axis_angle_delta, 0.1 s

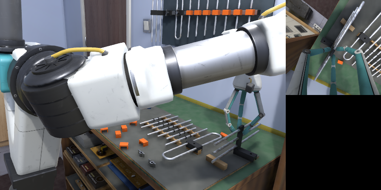R 629 -187 98, 0 0 -100, -7 100 0, 23, tips 0 -17 199, 16 9 200, -16 9 200. Base. Camera -67 -553 453, 58 75 -32, 80 -60 2

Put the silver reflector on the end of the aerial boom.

position: 0.0 0.0 -0.5; rotation: 0.47 -0.82 0.33 0.1; gripper: 2.4; index: 0.0 0.0 0.0; middle: 0.0 0.0 0.0
